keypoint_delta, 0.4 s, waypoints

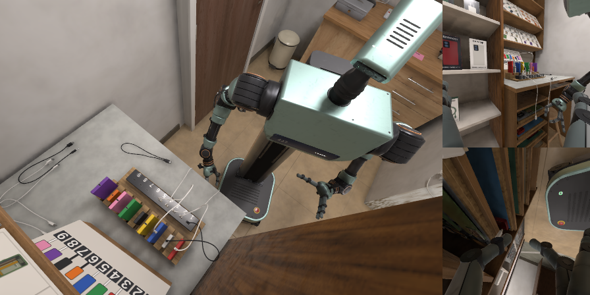R 92 1209 324, 20 76 -62, 59 41 70, 65, tips 0 -16 146, 12 104 128, -12 29 147. L 507 913 216, -94 -20 -27, -29 5 96, 126, tips 0 96 132, 12 -103 128, -12 -103 128. Base. Camera 1848, 11 90 43, 99 -12 0

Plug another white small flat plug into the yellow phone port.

R479503454492500499507498500t500501500i500500500m500501501 L500500499t500500500i500500500m500500500 B500500500
